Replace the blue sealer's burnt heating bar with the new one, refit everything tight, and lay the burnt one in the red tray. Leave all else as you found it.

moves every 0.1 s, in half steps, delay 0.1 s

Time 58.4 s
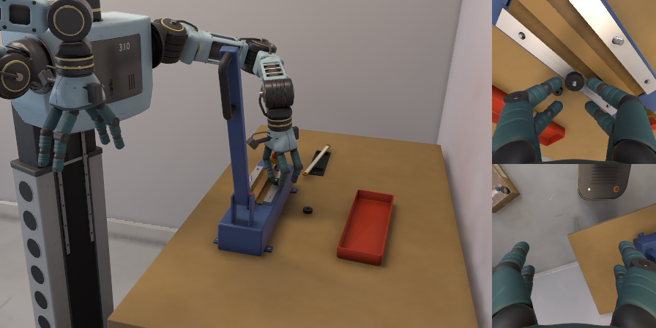C523 R432584463500600500557500582112t519434631i519566631m481566631r481434631e356525452 L527636558511599505462500592031t519524631i519477631m481476631r481524631e509575631

hold
L500500500500502500500
hold
hold
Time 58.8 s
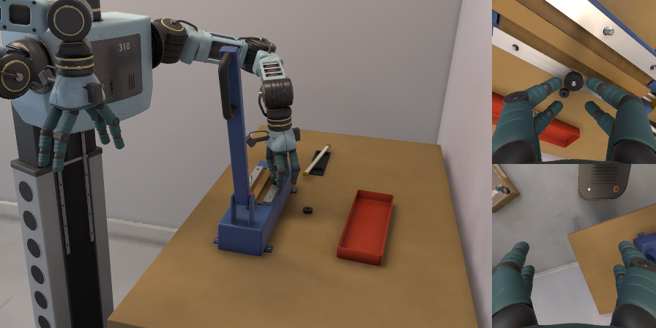C523 R432584463500600500557500582112t519434631i519566631m481566631r481434631e356525452 L527636558512599503473500596031t519524631i519477631m481476631r481524631e509575632

Lt500495500i500505500m500505500r500495500
L497500500
Lt500495500i500505500
Lt500496500i500505500m500505500r500496500
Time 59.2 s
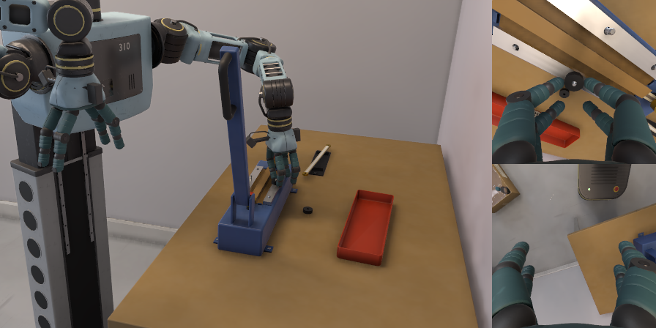C523 R432584463500600500557500582112t519434631i519566631m481566631r481434631e356525452 L527636558512599503473500596023t519520631i519480631m481480631r481520631e509575632

Lt500495498i500509497m500508497r500492497
L499498502500492500500t500484493i500525488m500524489r500476489
L495498506500454500500t500475487i500537477m500534479r500465479e504496491
L491498513500408500500t500477488i500535479m500526484r500474484
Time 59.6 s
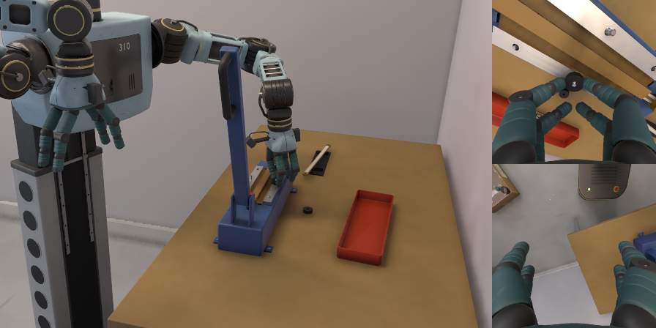C523 R432584463500600500557500583112t519434631i519566631m481566631r481434631e356525452 L527637558512599503470500595018t519517630i519483631m481494626r481506626e509575632

L487498515500376500500t500478490i500533482m500519489r500481489
L484498515500364500500t500479491i500531483m500517490r500483490
L482498511502362501500t500480492i500530484m500516491r500484491
L480496507502360501500t500481492i500529485m500515492r500485492
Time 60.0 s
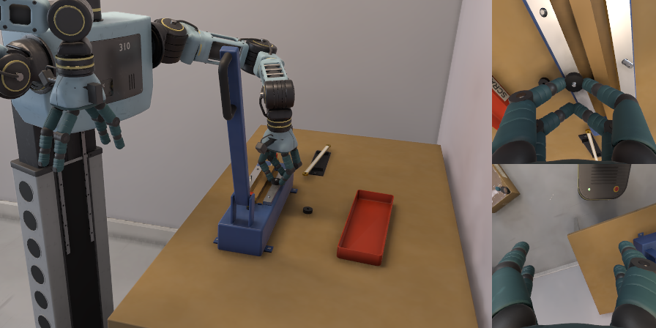C523 R432584463500600500557500583112t519434631i519566631m481566631r481434631e356525452 L525637561506599510415500552017t518516630i519483631m481495626r481505626e510575631

L478498503500360500500t500482493i500528486m500514493r500486493
L478498499500360500500t500483493i500527487m500513493r500487493
L479498495500362500500t500484494i500525488m500512494r500488494
L481498491500362500500t500485494i500524489m500511495r500490495
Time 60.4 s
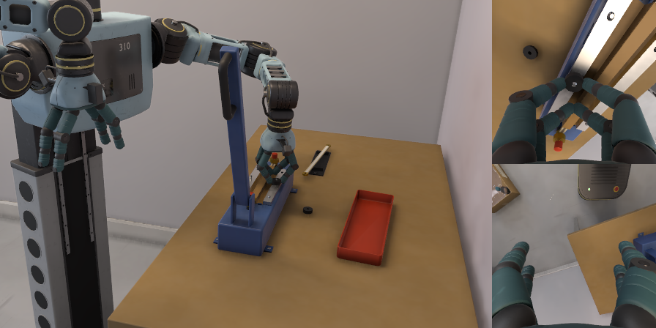C523 R432584463500600500557500582112t519434631i519566631m481566631r481434631e356525452 L521637561496599512405500470017t518517630i519483631m481494627r481505627e510577630

L484498488500362500500i500523489m500510495r500491495
L486498485500360500500t501486495i500522491m500509496r500491496
L490498483500360500500m500508496r500492496e497498508
L493498482500360500500t501487495i500521491
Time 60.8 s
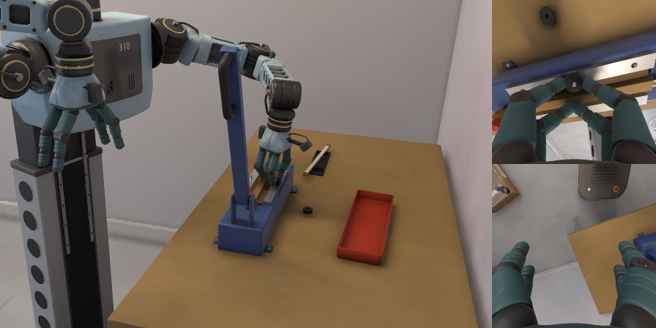C523 R432584463500600500557500582112t519434631i519566631m481566631r481434631e356525452 L518636559488599505459500409018t518517630i519483631m481494627r481506627e509579630

L499498482500362500500m500507497r500493497
L503498482500362500500t500488496i500520492m500506497r500494497
L507498483500362500500i500519492
L511498485498360499500
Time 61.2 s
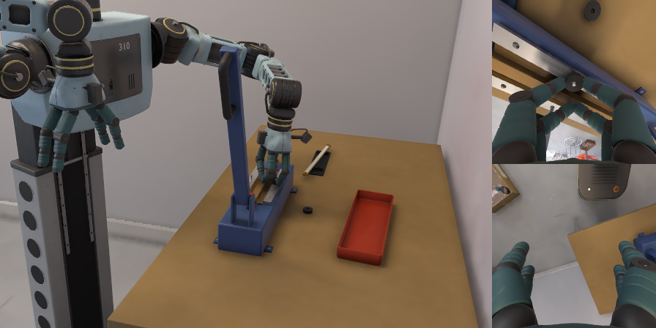C523 R432584463500600500557500582112t519434631i519566631m481566631r481434631e356525452 L518636555488599495541500409018t519517630i519483631m481494627r481506627e508578632

L514498488498360499500t500489496m500505497r500495497
L516498492500360500500i500518493m500505498r500495498
L518498496500362500500m500504498r500496498
L518498499500362500500m500505498r500495498
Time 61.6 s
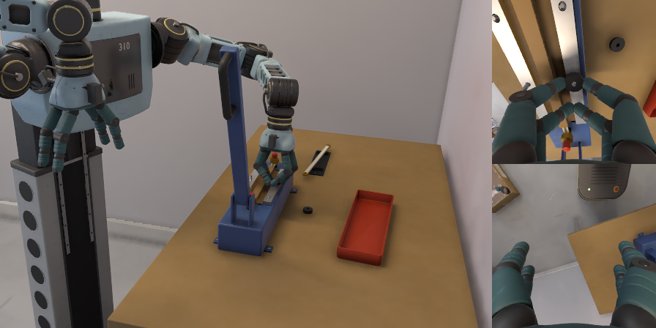C523 R432584463500600500557500582112t519434631i519566631m481566631r481434631e356525452 L521636552496599488595500470018t519517630i519483631m481494627r481506627e507579634

L519498504500362500500
L517498507500360500500
L516498512500360500500e502502497
L513498517500360500500
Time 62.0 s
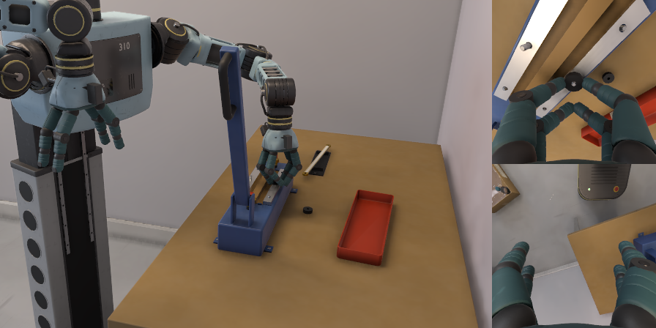C523 R432584463500600500557500582112t519434631i519566631m481566631r481434631e356525452 L525636553506599490586500551018t519517630i519483631m481494627r481506627e507580634

L509498519500360500500
L506498519500368500500
L502498514500408500500t500490497i500517493m500504498r500496498
hold
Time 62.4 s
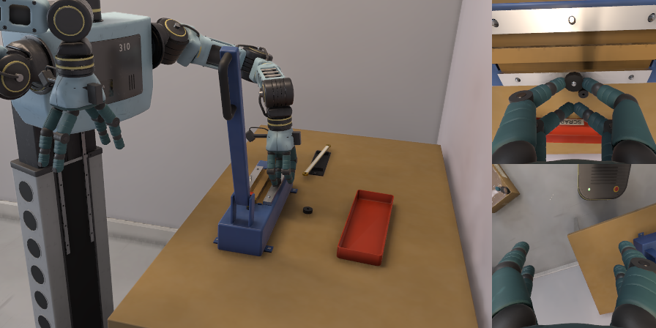C523 R432584463500600500557500582112t519434631i519566631m481566631r481434631e356525452 L527636556512599497521500598018t519517630i519483631m481494627r481506627e507581633

L498498503500486500500
Lm500503499r500497499
Lt500491497i500516494
Lt500493498i500512496m500502499r500498499
L499494502t500498500i500504499m500501500r500499500
L497492500500508500500t500501500i500499500m500499500r500501500
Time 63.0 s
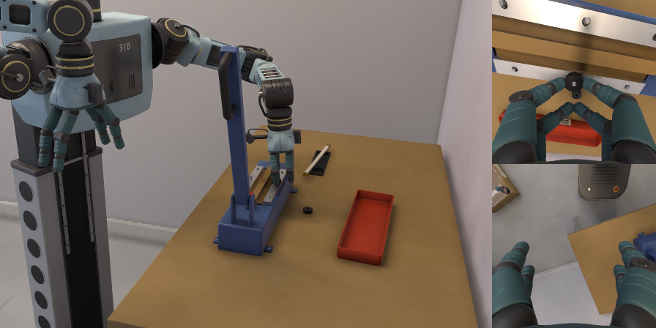C523 R432584463500600500557500583112t519434631i519566631m481566631r481434631e356525452 L527636556512599499509500600018t519517631i519483631m481493627r481507627e507582632

L496492495500546500500t500503500i500497500m500497500r500503500
L494494488500592500500t500505500i500496500m500495500r500505500
L491498486500624500500t500506500i500494500m500489502r500511502
L488500486498636499500t500503500i500497500m500488503r500512503
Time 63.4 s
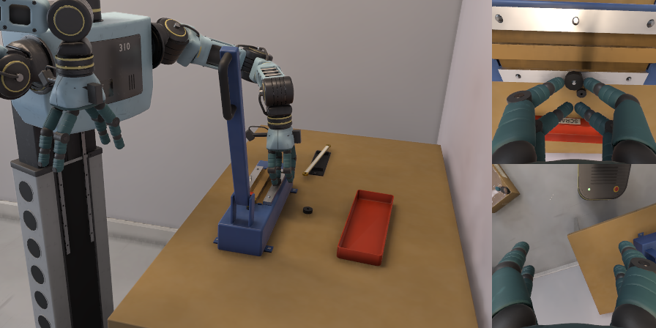C523 R432584463500600500557500583112t519434631i519566631m481566631r481434631e356525452 L527635556512599497524500597024t519520631i519480631m481491628r481508628e507581633

L484500488498638499500m500490503r500511503
L481498491498638499500m500493502
L479498495500640500500r500504501
L478498499501640498500e504490498
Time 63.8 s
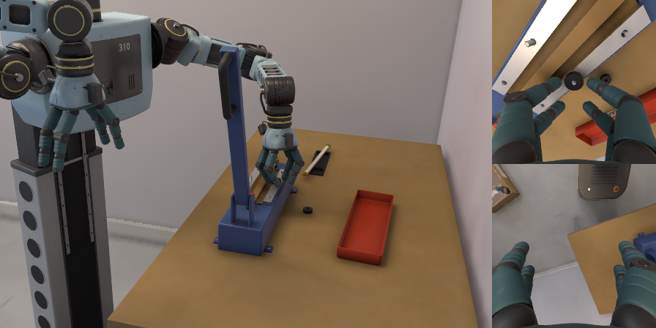C523 R432584463500600500557500582112t519434631i519566631m481566631r481434631e356525452 L524635553505599488592500540032t519524631i519476632m481479631r481521631e507580634

L480500503500640500500e505490496
L480500507500638500500m500499500r500501500
L482500511500638500500
L482498514500640500500
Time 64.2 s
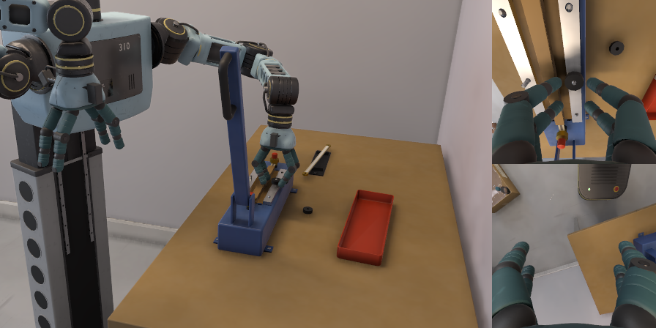C523 R432584463500600500557500582112t519434631i519566631m481566631r481434631e356525452 L521635553495599489591500458031t519524631i519477631m481477631r481523631e507578634

L488498516500640500500
L491498519500640500500
L495500521500638500500
L499500522500638500500
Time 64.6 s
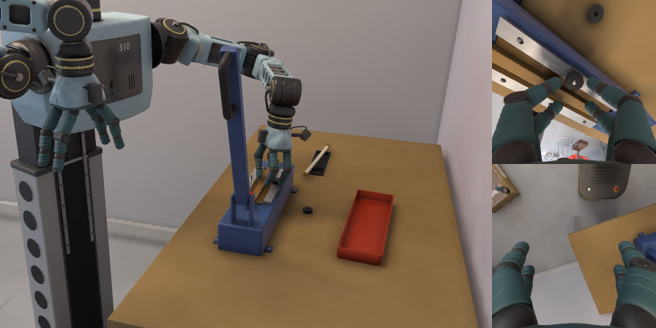C523 R432584463500600500557500582112t519434631i519566631m481566631r481434631e356525452 L518635555488599497528500404031t519524631i519477631m481476631r481524631e508578632

L503500520500640500500
L507498518500640500500
L511498515500640500500
L514498515500638500500
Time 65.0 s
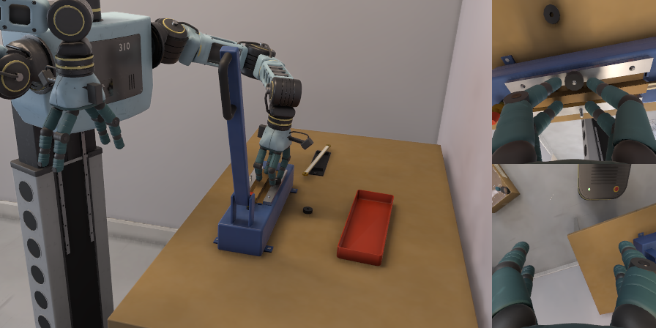C523 R432584463500600500557500582112t519434631i519566631m481566631r481434631e356525452 L519635559489599507447500415031t519524631i519477631m481476631r481524631e509578630

L515498511500638500500
L517500507500638500500e504488498
L518500503500640500500e504486498
L518500499500640500500
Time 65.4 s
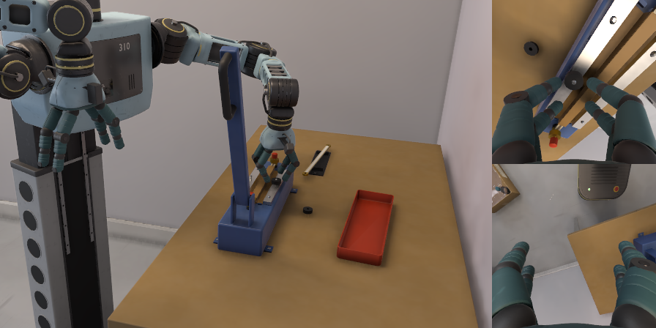C523 R432584463500600500557500582112t519434631i519566631m481566631r481434631e356525452 L522635561498599512401500484031t519524631i519477631m481476631r481524631e510577630

L516498495500640500500
L514500491500638500500
L512502487500638500500
L511504485500632500500
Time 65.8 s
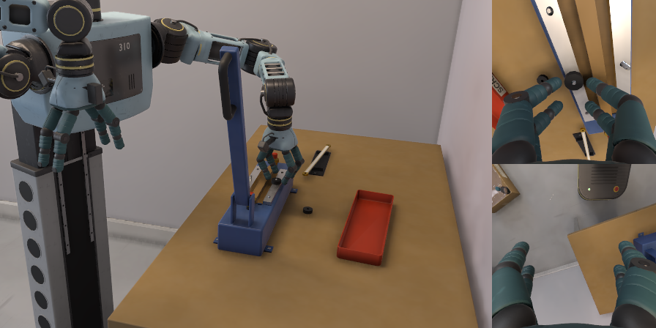C523 R432584463500600500557500582112t519434631i519566631m481566631r481434631e356525452 L525635560507599510422500563031t519523631i519477631m481476631r481524631e510575630

L505504489500592500500
L501502496498548499500
hold
hold
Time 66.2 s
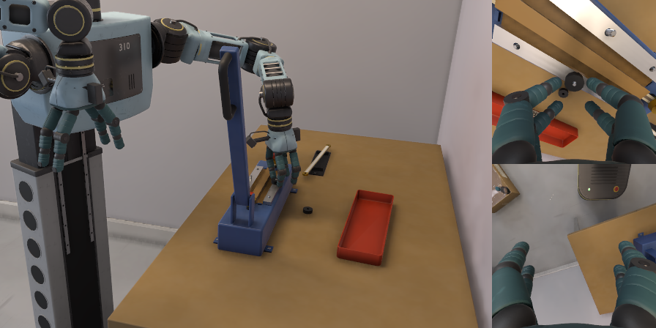C523 R432584463500600500557500582112t519434631i519566631m481566631r481434631e356525452 L527636558512599504473500596031t519523631i519477631m481476631r481524631e509574631

hold
Lt500495500i500506500m500505500r500495500
hold
L500500503t500495500i500506500m500505500r500495500
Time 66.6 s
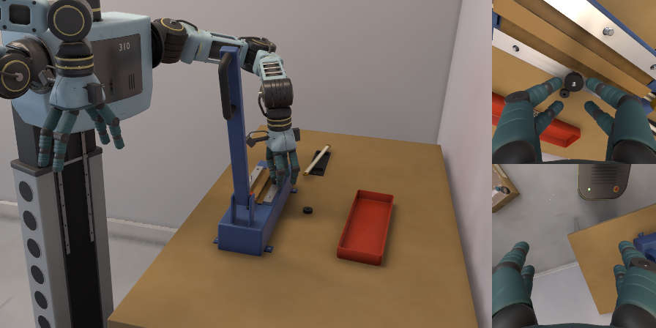C523 R432584463500600500557500582112t519434631i519566631m481566631r481434631e356525452 L527636558512599503474500597026t519521631i519479631m481478631r481522631e509574632

Lt500496500i500501500m500505500r500495500
Lt500489496i500518493m500516494r500484494
Lt500480490i500533482m500529484r500471484
Lt500478489i500537479m500530482r500470482
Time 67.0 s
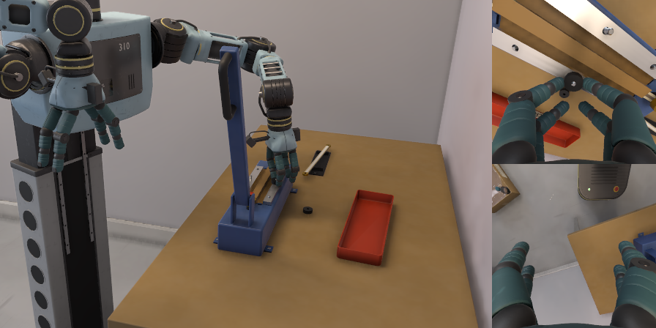C523 R432584463500600500557500582112t519434631i519566631m481566631r481434631e356525452 L527636558512599503474500596019t519517631i519481631m481490629r481510629e509574632

Lt500482492i500531484m500516491r500485491
Lt500484493i500528486m500513493r500488493
Lt500485494i500527487m500512494r500489494
L499498502500492500500t500486494i500526487m500511494
L495498506500452500500i500526488r500490495
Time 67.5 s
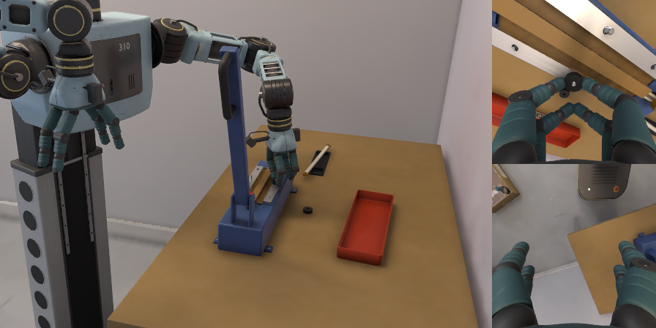C523 R432584463500600500557500582112t519434631i519566631m481566631r481434631e356525452 L527636558512599503474500596018t519516630i519482631m481494626r481505626e509574632

L492498511502408501500i500525488m500510494
L488498516502376501500
L485498514500364500500
L482498511500362500500i500526487m500511494
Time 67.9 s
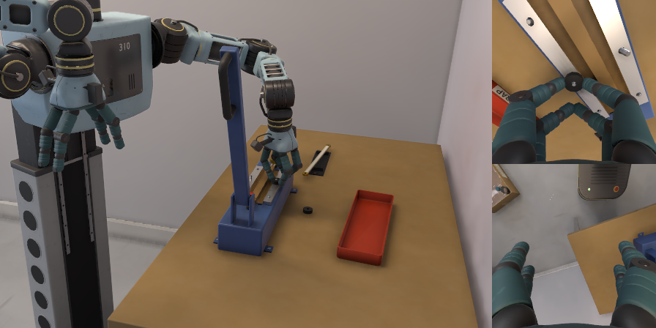C523 R432584463500600500557500583112t519434631i519566631m481566631r481434631e356525452 L526636560508599509428500569018t519517630i519483631m481494626r481506626e510575631

L480498507500362500500t500485494r500489494
L479498505500362500500e502502494
L478498499500360500500t500484493i500527486m500512493r500488493
L481498496500360500500
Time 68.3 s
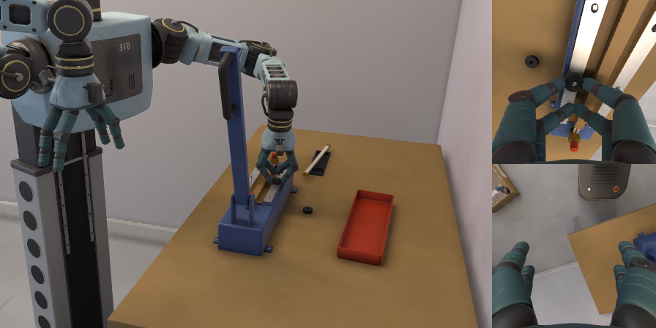C523 R432584463500600500557500583112t519434631i519566631m481566631r481434631e356525452 L522636561499599512400500492018t519517630i519483631m481494626r481506626e510577630

L481498491500360500500
L484498488500360500500
L488498486500360500500t500483493i500528486m500514493r500487493
L492498484500362500500t500482492m500514492r500486492
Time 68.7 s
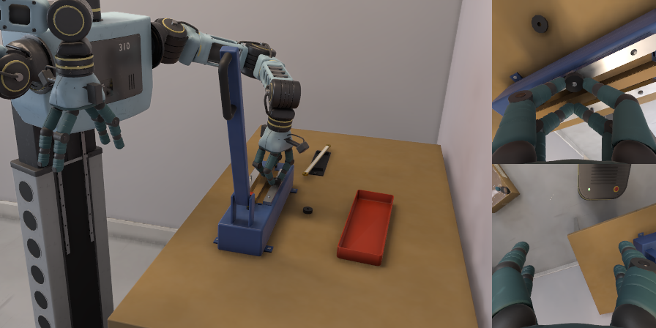C523 R432584463500600500557500582112t519434631i519566631m481566631r481434631e356525452 L519636559490599507440500420018t519517630i519483630m481494626r481505626e509578630

L496496482500362500500
L499498482500362500500
L503498482500360500500
L507498483498360499500
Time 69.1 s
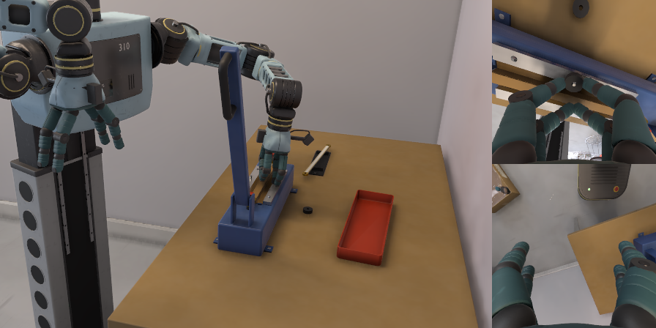C523 R432584463500600500557500582112t519434631i519566631m481566631r481434631e356525452 L518636556487599498520500402018t519517630i519483630m481495626r481505626e508579632

L511496485498360499500
L515498489498360499500
L518498493500362500500e498496506
L518498496500362500500
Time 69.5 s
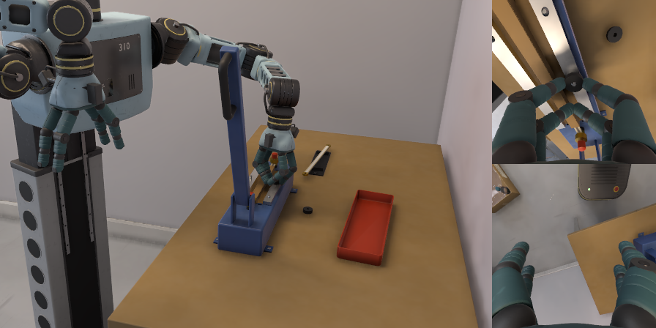C523 R432584463500600500557500582112t519434631i519566631m481566631r481434631e356525452 L520636553494599489587500450018t519517630i519483631m481495626r481505626e507579633

L520496500500362500500
L519496504500360500500
L519496509500360500500
L516498512500360500500t500484493i500529485
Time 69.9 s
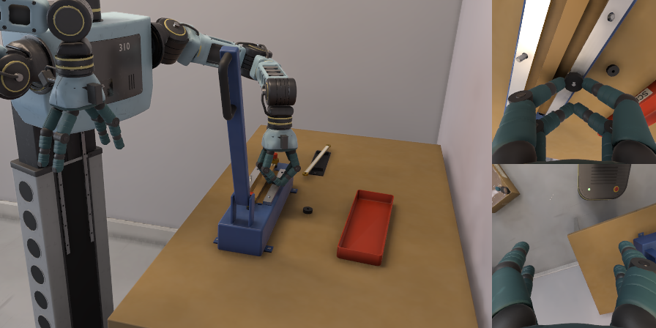C523 R432584463500600500557500582112t519434631i519566631m481566631r481434631e356525452 L524636552504599488595500532018t519517630i519483631m481495626r481505626e507579634

L514498515501362498500
L510498517501362498500
L506496519500368500500
L504494515500408500500
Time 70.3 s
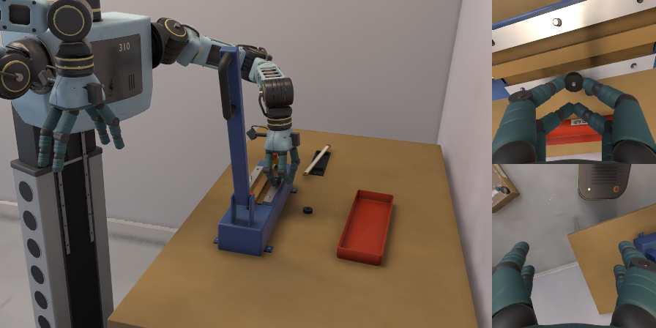C523 R432584463500600500557500582112t519434631i519566631m481566631r481434631e356525452 L527636555512599495539500592018t519517630i519483631m481495626r481505626e507581633

L501492508500452500500
L499490504
hold
L499492502
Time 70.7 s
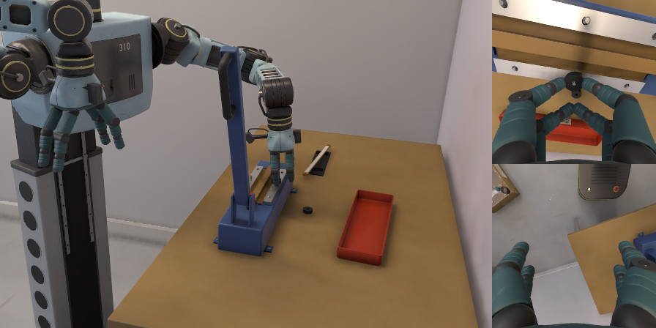C523 R432584463500600500557500582112t519434631i519566631m481566631r481434631e356525452 L527636556512599499509500600018t519517630i519483631m481495626r481505626e507583632

hold
hold
L497498500500500500500
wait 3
L499496502t500490497i500518493m500508496r500492496
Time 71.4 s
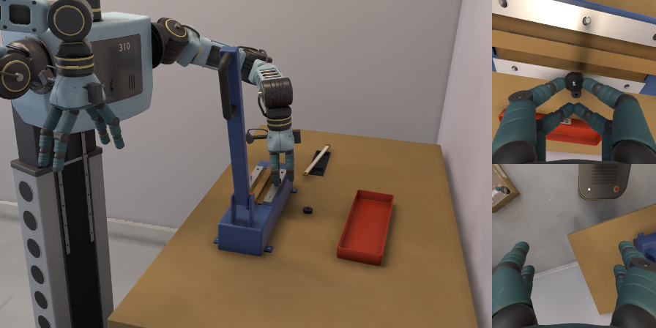C523 R432584463500600500557500583112t519434631i519566631m481566631r481434631e356525452 L527636556513599499509500600018t519517630i519483631m481495626r481505626e507583632

L499494502t500498499i500503499m500501499r500499499
L499492502t500502500i500498500m500498500r500502500
Lt500504500i500496500m500496500r500504500
Lt500504499i500496499m500496500r500504500
Lt500503500i500497500
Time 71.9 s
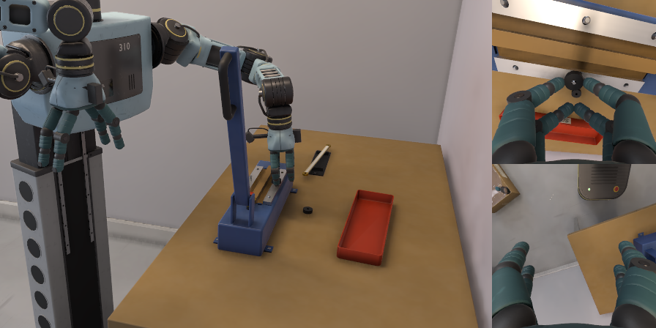C523 R432584463500600500557500582112t519434631i519566631m481566631r481434631e356525452 L527635556513599499509500600024t519520630i519480631m481492626r481508626e507582632

Lm500491503r500509503
Lt500501501m500490503r500510503
L498498499500518500500i500499500m500490503r500510503
L495498494500562500500t500501501m500493502r500507502
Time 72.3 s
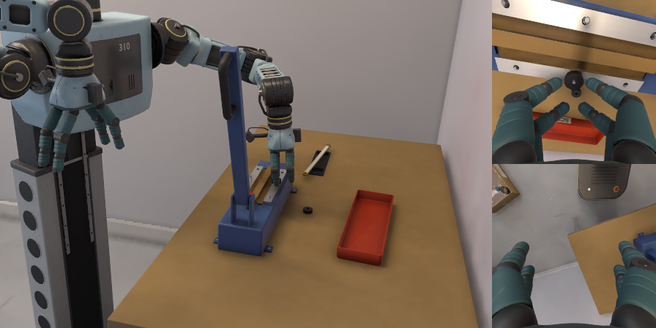C523 R432584463500600500557500582112t519434631i519566631m481566631r481434631e356525452 L527635556513599499509500600029t519523630i519477631m481484628r481516628e507582632

L492498487500604500500m500495502r500505502
L489500485500630500500
L485500487500638500500
L483500490500638500500m500499500
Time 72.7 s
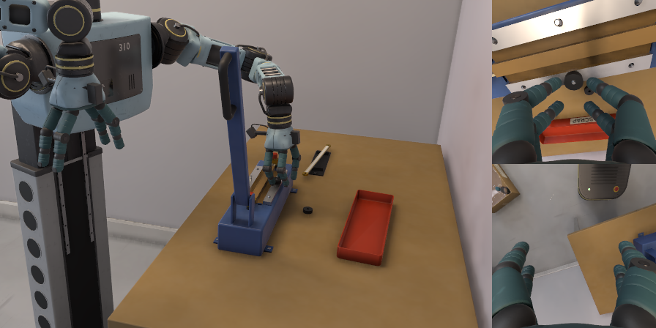C523 R432584463500600500557500582112t519434631i519566631m481566631r481434631e356525452 L526635554510599493556500583031t519524631i519476631m481477631r481523631e507581633

L480498493500638500500r500501500
L481498496500638500500
L480498500500640500500
L479498505500640500500
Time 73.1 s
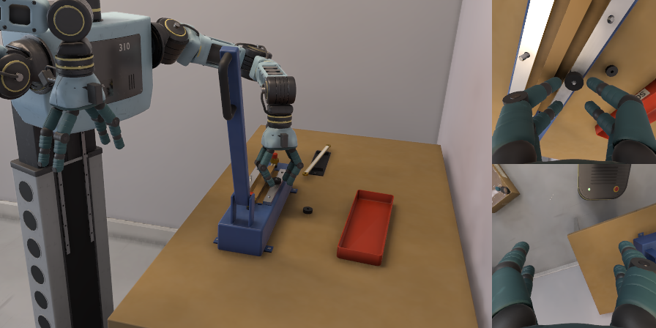C523 R432584463500600500557500582112t519434631i519566631m481566631r481434631e356525452 L523635552502599488599500513031t519524631i519476631m481477631r481524631e507580634

L480498507500640500500
L482500511500638500500
L485500517500638500500
L489500519500640500500e507492490
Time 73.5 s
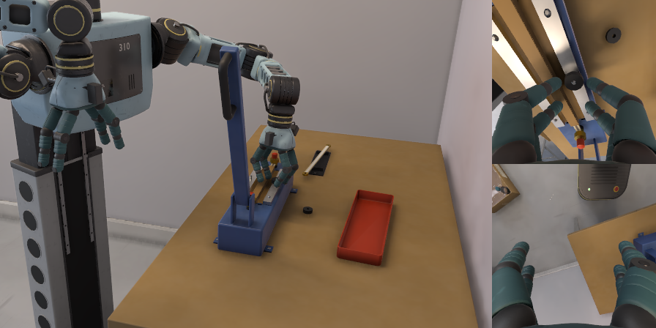C523 R432584463500600500557500582112t519434631i519566631m481566631r481434631e356525452 L520635553492599491575500434031t519524631i519476631m481477631r481524631e507580633

L491498519500640500500
L496498519500640500500
L500498520500638500500
L505500521500638500500
